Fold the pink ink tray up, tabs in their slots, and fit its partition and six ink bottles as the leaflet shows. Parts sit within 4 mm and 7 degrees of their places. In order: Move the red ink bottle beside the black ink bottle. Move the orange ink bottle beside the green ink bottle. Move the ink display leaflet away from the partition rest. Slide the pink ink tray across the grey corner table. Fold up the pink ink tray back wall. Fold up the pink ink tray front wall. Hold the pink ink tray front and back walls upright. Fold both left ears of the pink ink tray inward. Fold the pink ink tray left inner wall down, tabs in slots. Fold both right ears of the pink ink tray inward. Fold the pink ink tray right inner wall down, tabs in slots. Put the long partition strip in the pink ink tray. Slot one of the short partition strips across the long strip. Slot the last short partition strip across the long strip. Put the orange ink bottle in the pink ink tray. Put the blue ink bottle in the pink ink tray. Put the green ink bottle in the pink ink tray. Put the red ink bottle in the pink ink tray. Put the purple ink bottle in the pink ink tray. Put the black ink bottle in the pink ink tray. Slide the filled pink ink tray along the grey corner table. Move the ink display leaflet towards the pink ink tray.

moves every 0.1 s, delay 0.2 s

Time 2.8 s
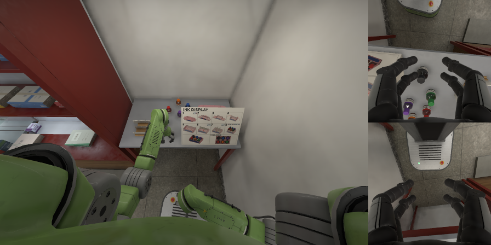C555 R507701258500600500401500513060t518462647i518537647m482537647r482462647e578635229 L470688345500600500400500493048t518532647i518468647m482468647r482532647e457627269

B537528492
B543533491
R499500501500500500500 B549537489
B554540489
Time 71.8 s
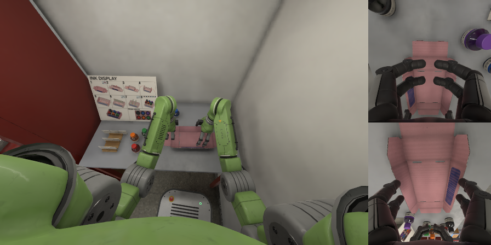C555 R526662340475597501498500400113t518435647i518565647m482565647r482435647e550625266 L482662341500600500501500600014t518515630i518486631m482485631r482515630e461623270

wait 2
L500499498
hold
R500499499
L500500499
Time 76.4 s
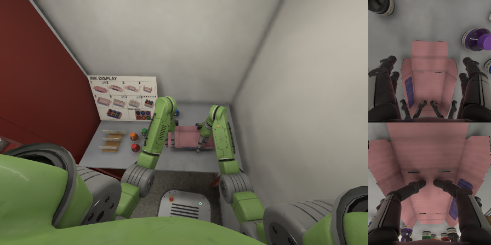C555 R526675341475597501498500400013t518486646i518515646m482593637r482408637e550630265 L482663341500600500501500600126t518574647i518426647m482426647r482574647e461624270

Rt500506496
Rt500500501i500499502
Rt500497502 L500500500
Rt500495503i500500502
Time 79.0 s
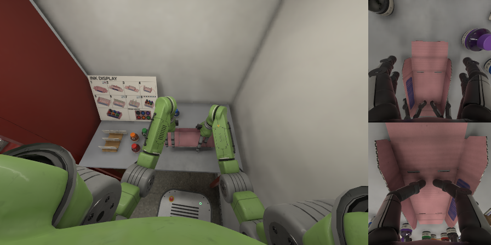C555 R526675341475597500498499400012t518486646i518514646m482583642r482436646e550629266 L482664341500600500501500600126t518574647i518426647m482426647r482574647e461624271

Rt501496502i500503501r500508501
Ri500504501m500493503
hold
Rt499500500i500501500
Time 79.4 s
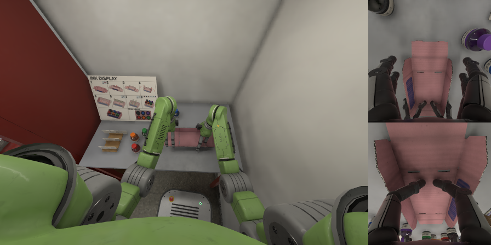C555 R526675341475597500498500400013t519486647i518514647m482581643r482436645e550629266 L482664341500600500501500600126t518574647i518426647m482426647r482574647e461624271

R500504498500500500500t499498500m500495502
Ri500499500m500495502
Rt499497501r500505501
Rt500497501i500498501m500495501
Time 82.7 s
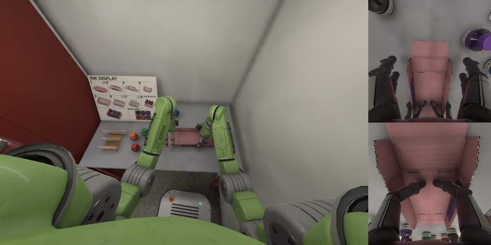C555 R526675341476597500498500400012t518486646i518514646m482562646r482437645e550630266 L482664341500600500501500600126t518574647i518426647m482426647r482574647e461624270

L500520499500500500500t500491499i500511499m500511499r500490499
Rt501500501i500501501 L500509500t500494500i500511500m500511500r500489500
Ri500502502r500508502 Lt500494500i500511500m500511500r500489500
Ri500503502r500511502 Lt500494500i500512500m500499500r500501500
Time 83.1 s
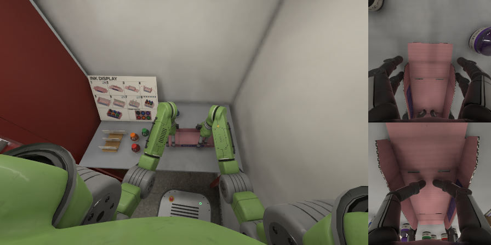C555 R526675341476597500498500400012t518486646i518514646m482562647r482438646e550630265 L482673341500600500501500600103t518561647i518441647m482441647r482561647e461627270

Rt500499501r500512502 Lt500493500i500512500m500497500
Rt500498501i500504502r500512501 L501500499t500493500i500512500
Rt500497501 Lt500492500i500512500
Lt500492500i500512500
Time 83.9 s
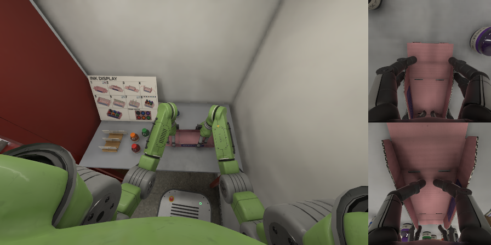C555 R526675341476597501498500400013t518486647i518515647m482562647r482443647e550630265 L483673341500600500501500600059t518544647i518469647m482441647r482560647e461628269

L501500500t500496500i500503500
Lt500492500
L502499500t500489500
L502499499t500488500
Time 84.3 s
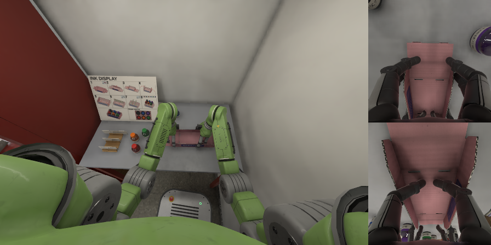C555 R526675341476597501498500400013t518486647i518515647m482561647r482443647e550630265 L483673341500600500501500600047t518538647i518475647m482441647r482560647e461628269

Lt500498499i500505499m500506501r500494501
L502500499t500489496i500519493m500525500r500475500
Lt500479492i500536484m500543496r500457496
L502499500t500472488i500540477m500551489r500450489
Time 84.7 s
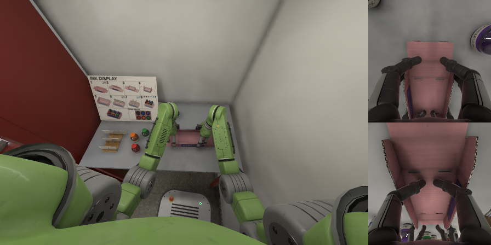C555 R526675341476597501498500400013t518486647i518515647m482561647r482443647e550630265 L483673341500600500501500600034t518528646i518478646m482443647r482557647e461628269

R500503498 L502499499t500481491i500527484m500537490r500462490
L502499499t500512505i500477510m500498502r500501502
Rt500501500i500499500r500498500 L502500499i500473510m500484507r500514507
Ri500498500r500497500 L503500499t500512505i500473509m500480508r500519508
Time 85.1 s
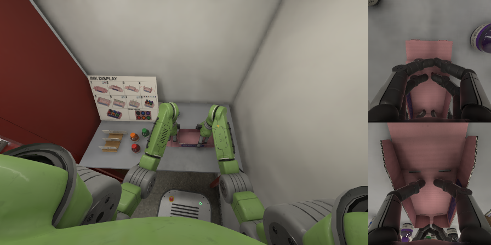C555 R526675341476597501498500400014t518485647i518515647m482562647r482442647e550630265 L484673341500600500501500600000t518512641i518503637m482493639r482509639e461628270

Rt500501499i500498499r500496499 L503500499t500505502i500485503m500489504r500507503
Rt500502499i500497499r500498500 L503499500i500495501m500497501
Rt500503498r500502500 L504500500
Rr500506501 L504500500t500499500m500502499r500498499
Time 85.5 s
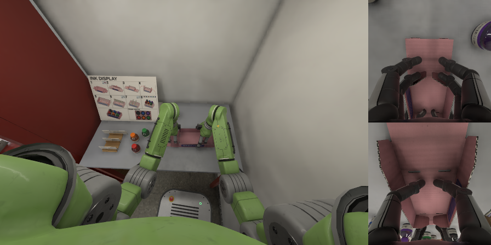C555 R526675341476597501499500400014t518485647i518515646m482562647r482438646e550630265 L485673341500600500501500600032t518525647i518476646m482473648r482526648e461628270

L504500499
Rt500498502i500503502r500507501 L505499499m500502500
Rt500498502i500504503r500509502 L507499499m500502500r500499499
Ri500506503r500512501 L509499499
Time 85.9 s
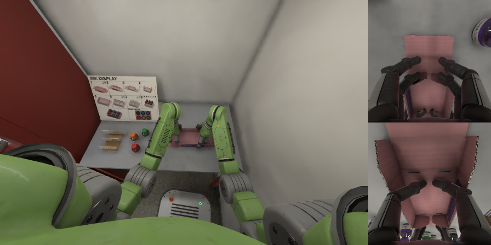C555 R526675341476597500499500400009t518487645i518513646m482562647r482438646e550630265 L486673341500600500501500600032t518524647i518476647m482475647r482525647e462628270

Rt500496501i500507503r500513501 L513500499
Rt500495501i500508503r500514501 L517500499
Rt500494501i500509503 L519499499m500500499
L514499499
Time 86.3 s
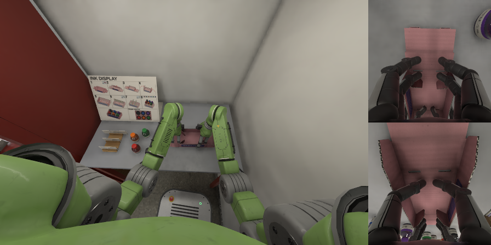C555 R526675341476597501498500400012t518486647i518514646m482563646r482441646e550630265 L491673341500600500501500600032t518524647i518476647m482477647r482523646e463628271

L507499499
Lm500499500r500502501
Lr500503501
L500500500m500499501
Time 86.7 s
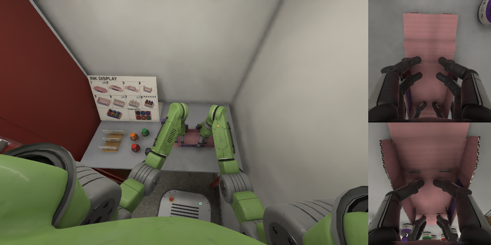C555 R526675341476597501498500400015t518483647i518514647m482563646r482442647e550630265 L495673341500600500501500600032t518524647i518476647m482477646r482522646e465628272

L490500500500500498500t500494500i500506500m500504501r500496501
L472499500500500494500t500489500i500511500m500510500r500490500
L458498500500500490500t500497499i500504499m500504499r500496499
L453498500500500487500t500488495i500518493m500518493r500481493
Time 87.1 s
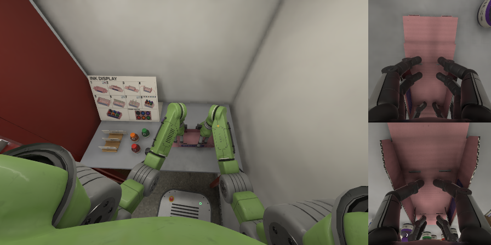C555 R526675341476597501498500400016t518483647i518514647m482563646r482443647e550630265 L492673341502600500501500600027t518521647i518478647m482478647r482521647e464628272

L454499500499500486500t500478490i500531484m500531484r500469484
L456501500499500484500t500500501i500499501m500499501r500501501
R501500498 L459502501500500483500t500506504i500492505m500493504r500508504
R501495498500500503500 L461502500500500482500t500505503i500495504m500496503r500503503
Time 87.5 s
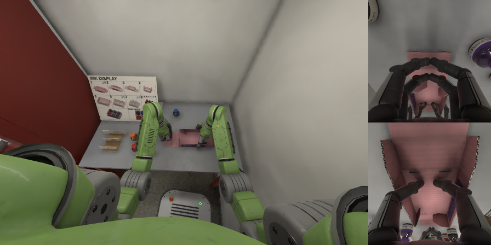C555 R526675341476597501498500400016t518483647i518515647m482563646r482443647e550630265 L475672341521598500501500600000t518507642i518496641m482494642r482505642e457629267

R501489498500500505500 L470501500500500486500i500497502m500497502r500502502
R502485498500500507500t500506499i500497499r500496500 L485501499t500495498i500507498m500506498r500493498
R502486499500500506500t500507498i500492496r500492499 L498501499t500486494i500518491m500518492r500482491
R502488499500500505500t500505499i500491496r500491499 Lt500499500i500502500m500501500r500498500
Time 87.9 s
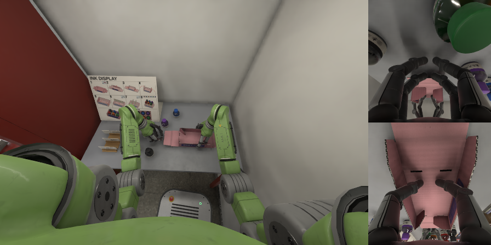C555 R526672340472596501499500400023t518481647i518520649m482565646r482444647e551629265 L461673341543590500501500600008t518512646i518489646m482488646r482511646e452630267

R502492499t500501500i500497499r500494499 L504501499t500504503i500494503m500495503r500506503
Rt500498501i500501501r500501501 L506502499
R500501499r500509502 L508502499
R499505499500500498500 L508501499t500501500
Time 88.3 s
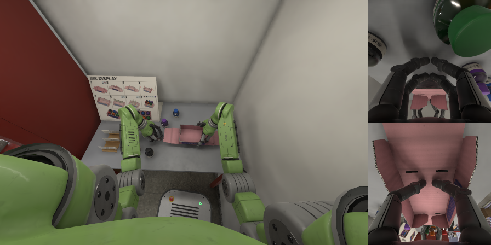C555 R527668340467594501498500400009t518487646i518512646m482560647r482433645e551628265 L462674341542591500501500600003t518510646i518491645m482490646r482509646e451630267

R499510499500500497500 L507501499r500501500
R499514499500500496500 L505500499
R499516499500500495500 L504499499
R498517499500500495500 L505499499
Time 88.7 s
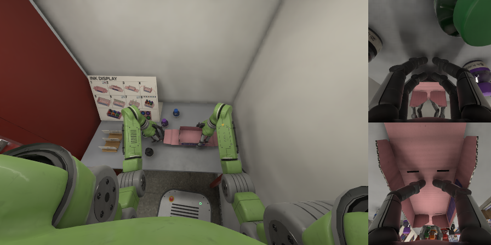C555 R527671340469595500498500400012t518485647i518513646m482561647r482437646e551629265 L465675341542591499501500600007t518512647i518489646m482488647r482511647e452631267

R499513499500500496500 L508496499
R500509498i500501501 L512490499
R500509498t500498501i500502501 L518492499500500501500r500501500
Rt500497502i500503502 L523501500500500503500
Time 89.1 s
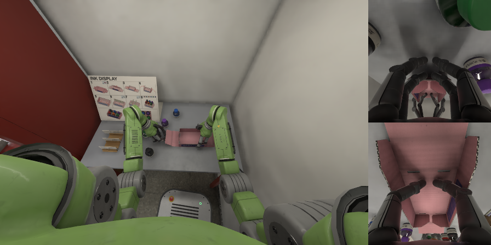C555 R526675341476597501499501400011t518486646i518514646m482562647r482438647e550630266 L467673342542591500501500600007t518512647i518489646m482488647r482511646e453631267

Rt500496502 L525505500
Rt500495502i500503503 L523502500500500499500
Rt500493503 L521496500500500494500
L519491500500500490500r500500501
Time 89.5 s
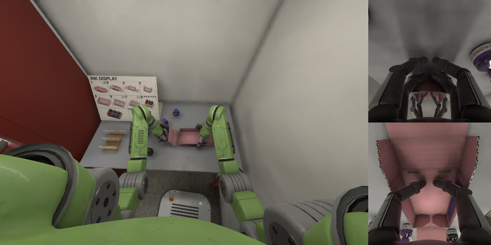C555 R526675341476597501498501400011t518487646i518514646m482562647r482438647e550630266 L476673342540592500501500600008t518512647i518489646m482488647r482512646e454632267

L517490500499500487500
L515491500499500487500
L515493500500500488500
L516494500
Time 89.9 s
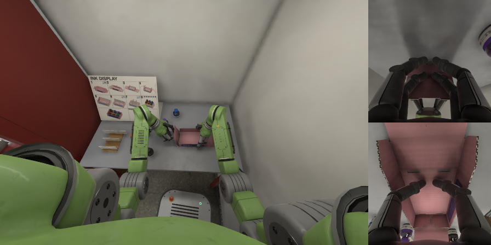C555 R526675342476597501498501400011t518486647i518513646m482562647r482438647e550630266 L484670342552585499501500600008t518512647i518489646m482488647r482513647e455633267

Re501502498 L517495500500500499500r500500499e503514504
L521496499500500505500
L523499498500501510500
Rt499500500i500502500 L516499500500501509500
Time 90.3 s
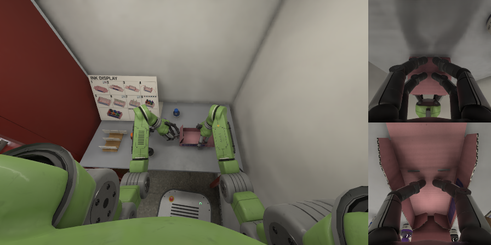C555 R527674342477597501498501400012t519485647i518513647m482562647r482438647e551629266 L490666342558582500501500600008t518512647i518489646m482489646r482511646e455636268

Rt499500499i500503500 Lm500498501r500501501
Rt499501499i500504500 L501502500r500501501
Ri500505501 Lm500498501
Ri500506502 Lm500497501r500502501
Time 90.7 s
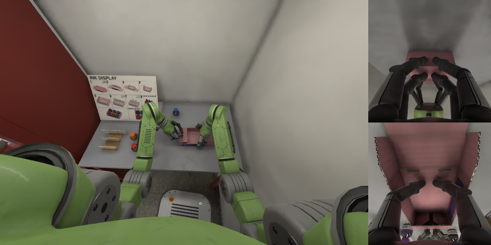C555 R526674342476597501498501400012t518486646i518514646m482562646r482438647e550628266 L494666342550587499502500600008t518512647i518489646m482489646r482511646e456636269

Rt500499501i500506503
hold
Lr500502501
Rt501499502i500500502m500505500r500495500 Lm500498501
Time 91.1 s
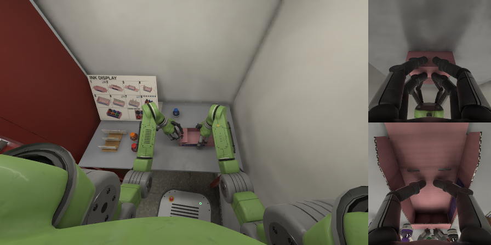C555 R526674342476597501498501400012t518486645i518514645m482562646r482439647e550629266 L494666341550586499502500600008t518512647i518489646m482488646r482511646e457636269

Rt501498503
Rt501497503i500498502m500506500r500495500
Rt501496503i500498502m500505500r500496500 L501500500m500498501
Rt501495503i500499502m500502500r500498500
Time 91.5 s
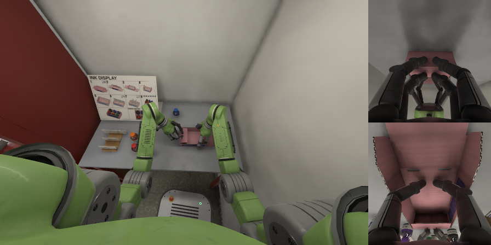C555 R526674342476597501499501400011t518487647i518514646m482567646r482434647e550628266 L494666341550586499502500600008t518512647i518489646m482488647r482512647e457636269

Rt501494502i500501502m500498500r500502500
hold
hold
hold
hold
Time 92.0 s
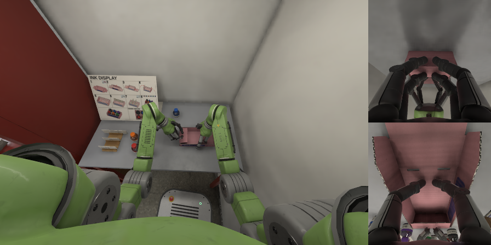C555 R526674342476597501498501400011t519486647i518512647m482568646r482433646e550628266 L494666341550587499502500600008t518512647i518489646m482487647r482512647e457636269

L503502501500499506500
L506504501500499512500m500499500
L506505501500500517500
L505506500500500519500
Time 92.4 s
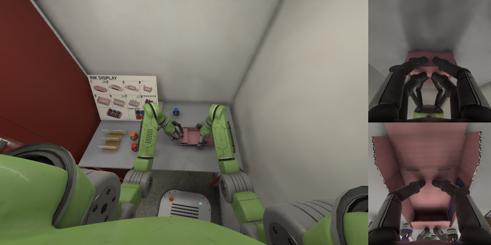C555 R526674342476597501498501400011t519485647i518512647m482567646r482433646e550628266 L495666342546589500501500600008t518512647i518489646m482487647r482512647e457636270

L505506500500500520500
L505508500500500520500m500500501
L504509501500500520500
L503510501500500520500
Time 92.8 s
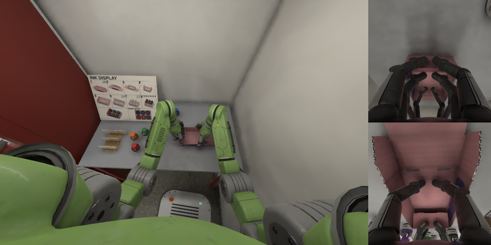C555 R526674342476597501498501400011t519485647i518512647m482567646r482433646e550628266 L496669342521598500501500600008t518512647i518489646m482487647r482512647e461633272

L502509501501500517500
L501509500501500514500r500499500
L497504500501500512500m500500499
L494499500500500512500
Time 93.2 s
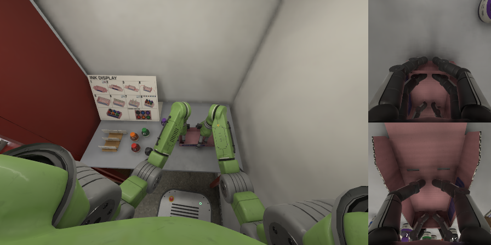C555 R526674342476597501498501400011t519485647i518512647m482567646r482433646e550628266 L496673342495600500501500600008t518512647i518489646m482488647r482513647e466630275

L493497500500500511500
L493496501500500511500r500499499
L493497501500500508500
L495499500500500505500
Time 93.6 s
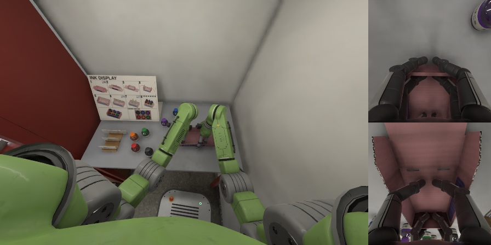C555 R526674341476597501498501400011t519485647i518512647m482567646r482433646e550628266 L494672342479598500501500600008t518512647i518489646m482488646r482513647e469627276

L497501500
L498502500
L499503500500500499500m500500501
L500504500500500498500
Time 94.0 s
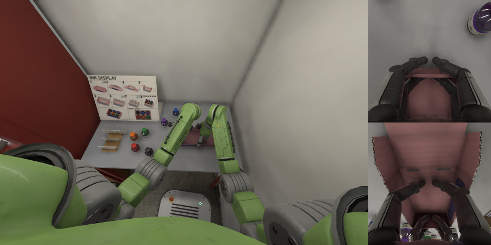C555 R526674341476597501499501400011t519485647i518512647m482567646r482433646e549628266 L493672342473596500501500600008t518512647i518489646m482488646r482512647e470625277

L501504500500500497500
L502503501500500497500
L501502501500500497500
hold
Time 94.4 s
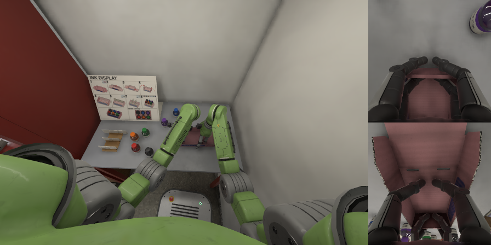C555 R526674342476597501498501400011t519485647i518512647m482567646r482433646e550628266 L494673342476597500501500600008t518512647i518489646m482488647r482512646e470627277

hold
hold
hold
L501500500
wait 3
L502493500500500495500
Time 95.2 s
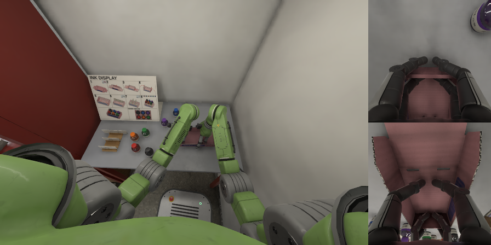C555 R526674342476597501498501400011t519485647i518512647m482567646r482433646e550628266 L494674342478597500501500600008t518512647i518489646m482488647r482512646e470627277

L502484500500500489500
L500476500499500487500e491490497
Re501505498 L496474500499500489500e490485496
Re501508499 L491481500500499491500e490485494
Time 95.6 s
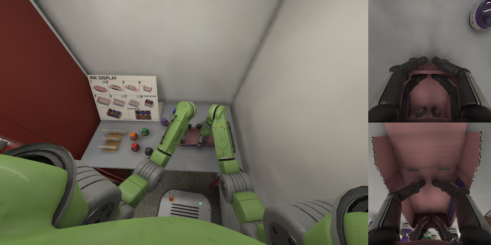C555 R526674341476597501498501400011t519485647i518512647m482567646r482433646e550629266 L495669342487599501501500600008t518512647i518489646m482488647r482512646e468627276

Rt500500499i500503499m500498500r500503500e501509499 L487493500500500493500e490493493
Ri500505499r500505501 L490502500499500496500
Rt499501498i500508499r500506501 L496508500
Ri500509500r500506502 L500510500
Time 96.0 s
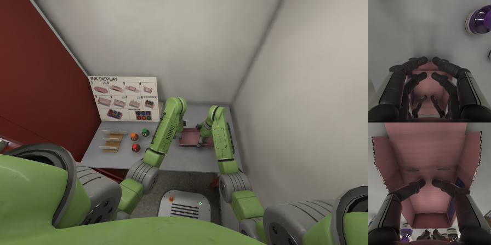C555 R526676342476597501499501400011t519485646i518512646m482567646r482434646e550631266 L491665342499600500501500600008t518512647i518489646m482488647r482512646e465624274

Rt499500501i500509502m500498501r500506502 L500510500
Rt500499502i500506503m500497501r500505502 L500510499m500501500
Rt501499503i500499502m500496501r500504502 L499510499r500501501
hold
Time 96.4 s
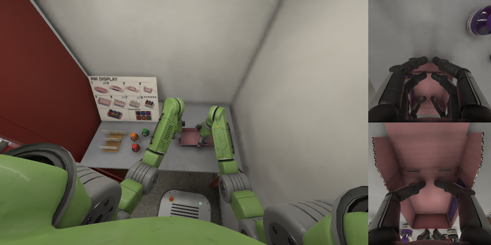C555 R526676342476597502499501400015t518486645i518517645m482566646r482436647e550632267 L491666342501600500501500600008t518512647i518489646m482487646r482511646e464625274

hold
Rt501499500i500497501m500503499r500498498 Lm500502501
Ri500496502m500505499r500496497
Rt501490500i500504501m500502501r500496500 Lr500501502
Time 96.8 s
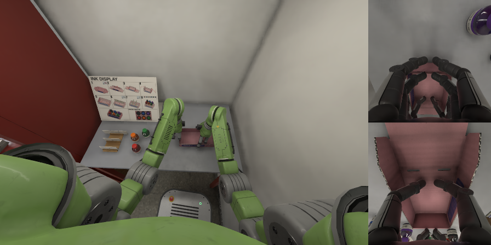C555 R526676342476597502499502400014t518486647i518516646m482563647r482437648e550631267 L491666342501600500501500600008t518512647i518489646m482487646r482512646e464625274

Rt501485499i500510501m500501501r500503503 Lm500502502
Rt500484499i500510500m500501501r500504503 L500510500r500501502
Rt500480500i500511501m500504500r500504503
Rt499484503i500513503r500506504 Lm500502501
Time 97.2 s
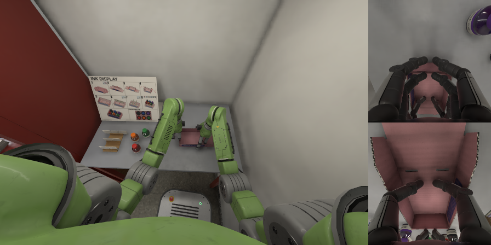C555 R526676342476597501499501400019t519479645i518514644m482567647r482433647e550631267 L491666342501600500501500600008t518512647i518489646m482487646r482512646e464625274

Rt499492505i500516504m500505500 Lm500503501
Ri500516503m500505499r500507503
Lr500502502
hold
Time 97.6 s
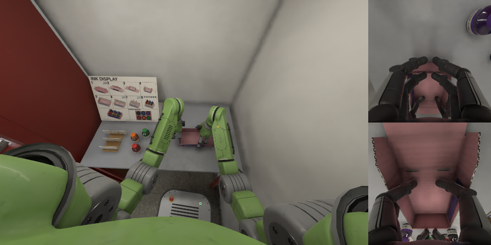C555 R526676342476597502498502400035t518470647i518521645m482573647r482432649e550632267 L491666343501600500501500600008t518512647i518489646m482487647r482511647e464625274

Ri500496501r500488496
Ri500491501m500501500r500484494 Lr500503501
Rr500483493
Ri500490500r500493496 Lm500503501
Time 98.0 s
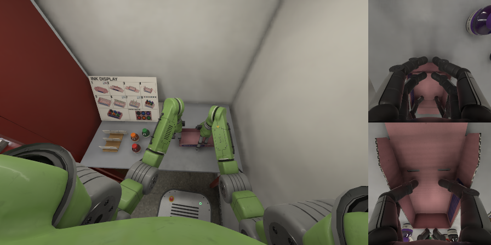C555 R526676342476597502498502400038t518470648i518524646m482575646r482429648e550632267 L491666343501600500501500600008t518512647i518489646m482487647r482511647e464625274

R499508500i500491499r500502501 L500510500
R499499501i500492498r500506503 L500504501m500502501
R499488500 L500497501
R500478501t500497501i500507500r500504502 L500490501
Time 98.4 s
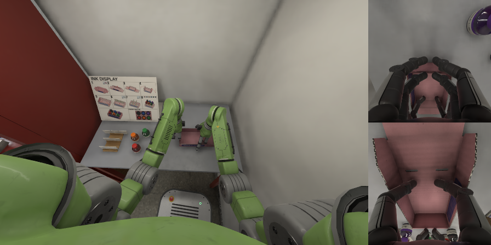C555 R526676342476597502498501400031t517468648i518515646m482576646r482420644e550631267 L491666342501600500501500600008t518512647i518489646m482489647r482513647e464625274

R500474499r500502500 L500484499m500500499r500499500
R500482497 Lm500498499r500499499
R500492497r500499499 Lr500498499
hold
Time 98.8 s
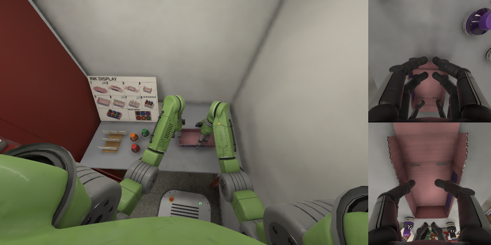C555 R526668340475597500498500400039t517464650i518519646m482576646r482425647e550629266 L491662341500600499501501600008t518512647i518489646m482490647r482513648e464622272

Ri500501501 L500500500
hold
hold
hold
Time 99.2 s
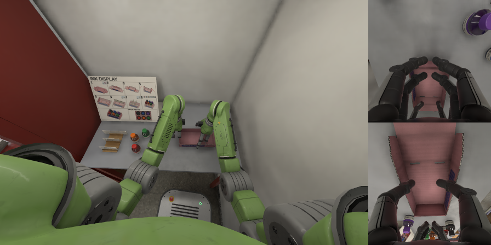C555 R526667340475597500499500400041t517464650i518521646m482576646r482424646e550628267 L491662341500600499501501600008t518512647i518489646m482488647r482512647e464622273

R499489498 L499498498
R499480497 L499498497501500500500
R499484498
R499494498500500499500
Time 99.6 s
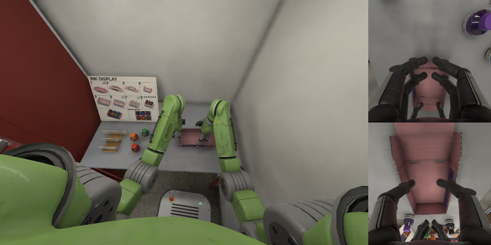C555 R526664340475597500498500400042t517464650i518522647m482576646r482424646e550627267 L491661341500600500501500600008t518512647i518489646m482488647r482512647e464621273

hold
R500500500
hold
hold
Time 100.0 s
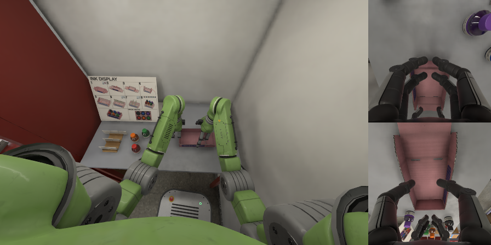C555 R526662340476597500498500400042t517464650i518522647m482576646r482424646e549625267 L491661341500600500501500600008t518512647i518489646m482488647r482512647e464622272

L499499498
hold
hold
hold
R502499499 L501499499
